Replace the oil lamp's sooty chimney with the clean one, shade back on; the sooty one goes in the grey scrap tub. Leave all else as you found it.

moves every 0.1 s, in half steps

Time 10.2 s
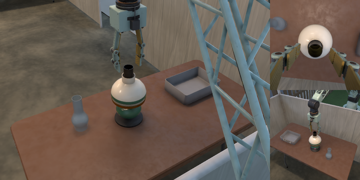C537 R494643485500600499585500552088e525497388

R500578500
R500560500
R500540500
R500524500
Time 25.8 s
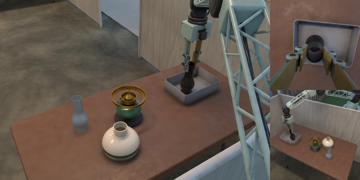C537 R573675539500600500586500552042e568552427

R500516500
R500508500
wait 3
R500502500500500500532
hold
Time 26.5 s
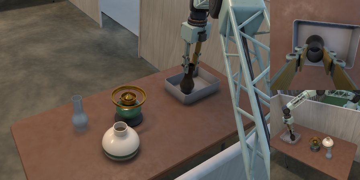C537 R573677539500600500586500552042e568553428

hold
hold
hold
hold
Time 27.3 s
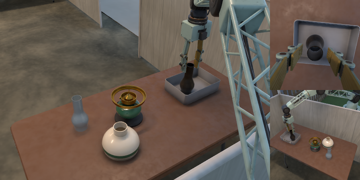C537 R573673539500600500586500552074e568551427

R496432498
R481436492
R462450481
R435468466
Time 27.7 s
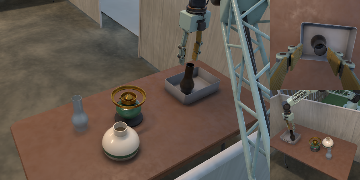C537 R567661536500600501586500552074e565542423

R416474454
R402482449
R398490447
R398494447
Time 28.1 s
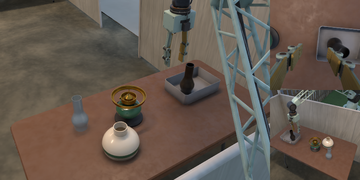C537 R547658525500600501586499551074e554529416

R398498449
R398500447
R398502447
R398502447
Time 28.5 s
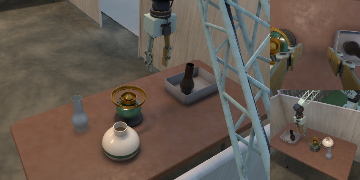C537 R525658514501600501586499551074e542520410

R398504447
R400506447
R400504447
R398504447
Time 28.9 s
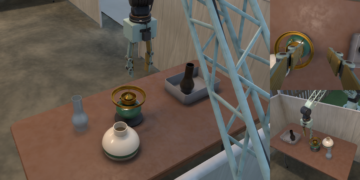C537 R504659502501600501586499551074e529515404

R398504449
R398504449
R400504447
R398504445
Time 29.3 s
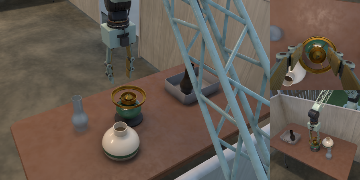C537 R482660491501600501586499551074e517512398

R398504449
R398506449
R400506447
R400504447
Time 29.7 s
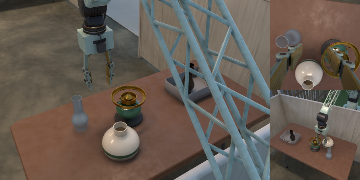C537 R461661480501600501586499551074e504511392

R400504449
R408504452
R420504457
R442502471
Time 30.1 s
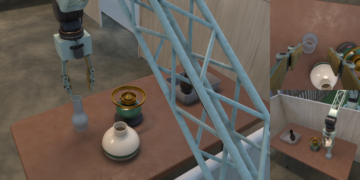C537 R442662470501600501586499551074e493511387

R465502483
R487502493
R496500498
hold
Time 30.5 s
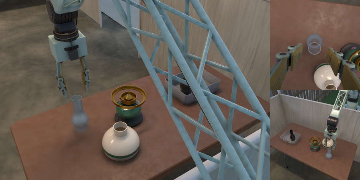C537 R439662469500600500586499552074e491512385

hold
R500508500
R500520498
R500540498
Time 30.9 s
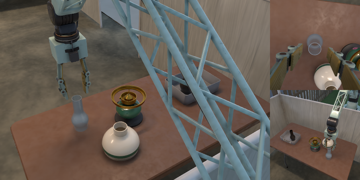C537 R439665468500600500586500552074e490513386

R500552500
R498554500
R500546500
R500534500
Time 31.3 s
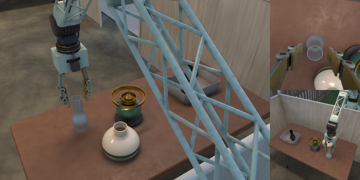C537 R439676468500600500586500552074e488518389

R500522500
hold
R500502500
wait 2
R500500500500500500460
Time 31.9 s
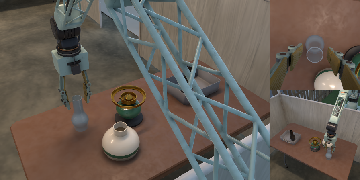C537 R439678468500600500586500552074e488520390

R500500500500500500460
R500500500500500500460
R500500500500500500461
hold
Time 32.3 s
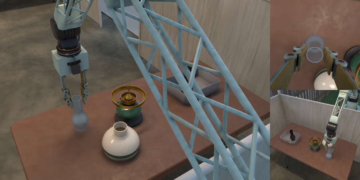C537 R439678468500600500586500552042e488520390

hold
hold
hold
R500494500
R500484500
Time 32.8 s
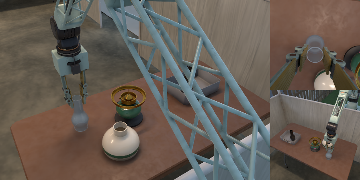C537 R439677468500600500586500552042e488519390

R502462500
R504440500
R512416503
R522402506
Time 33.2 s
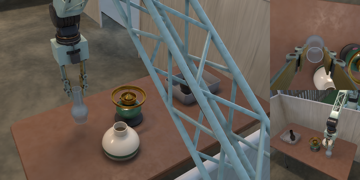C537 R440663469500600501586500552042e491513386

R539398512
R557404517
R572418522
R586432528
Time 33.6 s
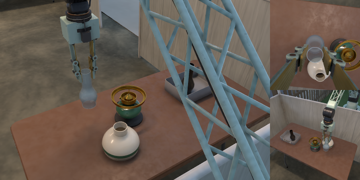C537 R453644473499600501586501552042e501502382

R596448531
R602460531
R605472533
R607480534
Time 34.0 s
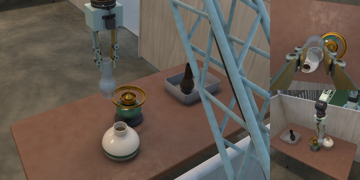C537 R475636479499600500586501552042e514496383

R604490531
R594498528
R572504522
R545510514
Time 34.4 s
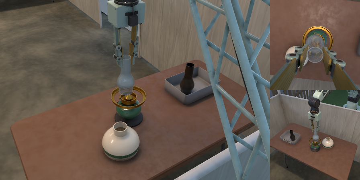C537 R493636485498600499586502552042e525495386

R522510506
hold
hold
hold
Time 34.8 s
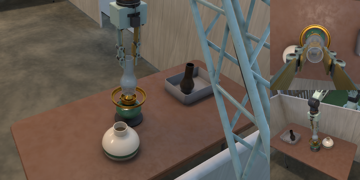C537 R494637485500600500586500552042e525496386

hold
R500510500
R500522502
R500534502
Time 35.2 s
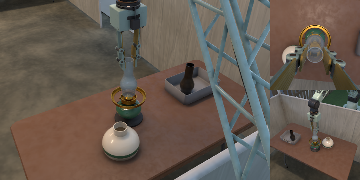C537 R494640486500600500586500552042e525497387

R500534500
R500530500
R500522500
R500520500
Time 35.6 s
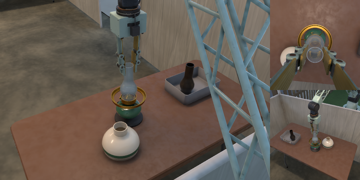C537 R494647486500600500586500552042e524499390

R500516500
R500510500
hold
hold
R500500500500500500540
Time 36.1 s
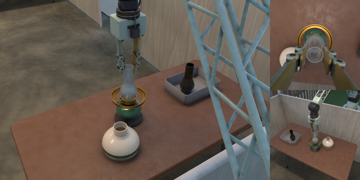C537 R494648486500600500586500552042e524500390

R500500500500500500540
R500500500500500500540
R500500500500500500540
hold
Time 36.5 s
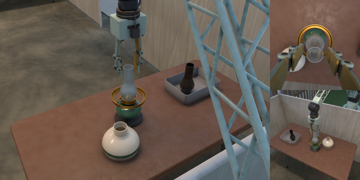C537 R494648486500600500586500552077e524500390

hold
hold
hold
R500494500
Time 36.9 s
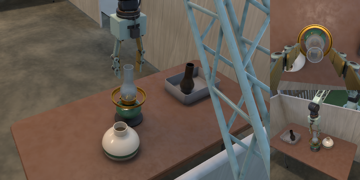C537 R494648486500600500586500552088e524500390

R500482500
R499460494
R497438486
R495434471
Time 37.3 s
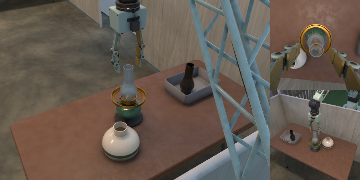C537 R494638484500600501586500552088e525496387

R494448453
R490480433
R488510413
R484536406
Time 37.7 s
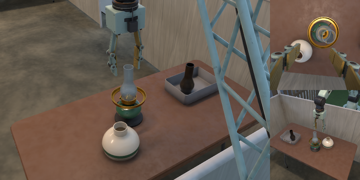C537 R492636468500600501586500552088e525486376

R484554404
R486566408
R488574415
R489580423
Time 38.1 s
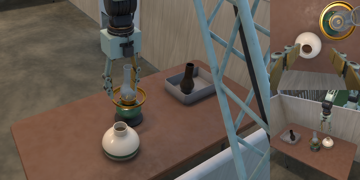C537 R489651449500600501586499551088e521483371

R490590431
R491592447
R495590465
R498574480
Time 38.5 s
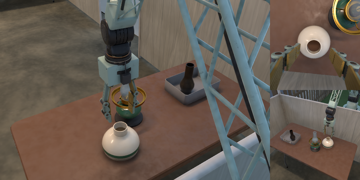C537 R487670439500600500586499551088e516488375

R499550490
R500524498
R500508500
hold
